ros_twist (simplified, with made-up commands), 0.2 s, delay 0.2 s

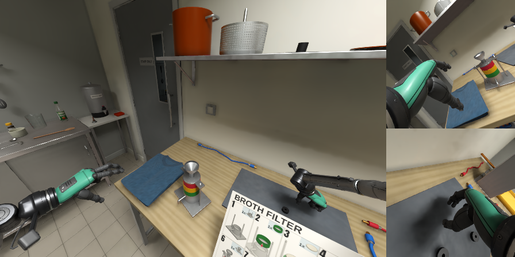R 417 -613 56, 9 -2 -100, -30 -95 -1, 42, tips 15 18 125, 24 75 125, 6 76 125, -10 40 66, -21 39 60. L 448 249 285, 48 -47 -74, -52 53 -67, 96, tips 15 12 123, 24 -105 124, 6 -106 125, -10 -40 66, -21 -39 60. Base. Camera 91 -11 683, 88 -11 -46, -12 -99 0

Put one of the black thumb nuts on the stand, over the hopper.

right_twist: {linear: {x: -0.182, y: 0.083, z: -0.002}, angular: {x: 0.21, y: 0.65, z: 0.05}}
right_gripper: {position: 0.042}
right_thumb: {thumb_x: 0.000, thumb_y: 0.000, thumb_z: 0.000}
right_index: {index_x: 0.000, index_y: 0.000, index_z: 0.000}
right_middle: {middle_x: 0.000, middle_y: 0.000, middle_z: 0.000}
right_ring: {ring_x: 0.000, ring_y: 0.000, ring_z: 0.000}
right_little: {little_x: 0.000, little_y: 0.000, little_z: 0.000}
left_twist: {linear: {x: 0.000, y: 0.000, z: 0.000}, angular: {x: 0.00, y: 0.00, z: 0.00}}
left_gripper: {position: 0.096}
left_thumb: {thumb_x: 0.000, thumb_y: 0.000, thumb_z: 0.000}
left_index: {index_x: 0.000, index_y: 0.000, index_z: 0.000}
left_middle: {middle_x: 0.000, middle_y: 0.000, middle_z: 0.000}
left_ring: {ring_x: 0.000, ring_y: 0.000, ring_z: 0.000}
left_little: {little_x: 0.000, little_y: 0.000, little_z: 0.000}
cmd_vel: {linear: {x: 0.000, y: 0.000}, angular: {z: 0.00}}
